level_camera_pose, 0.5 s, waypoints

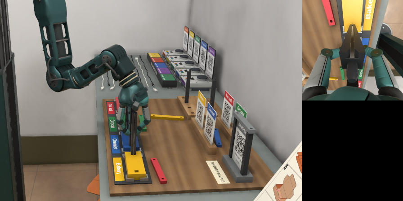R -34 539 1116, 0 100 0, -93 0 38, 16, tips 0 -17 152, 15 9 152, -13 7 151. Base. Camera 633, 2 36 93, 100 -5 0
R491635529500600500407500538016t500500500i500500500m500500500 B500500500

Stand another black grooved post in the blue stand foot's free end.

R491635529500600500407500538036t500490500i509505500m490505500
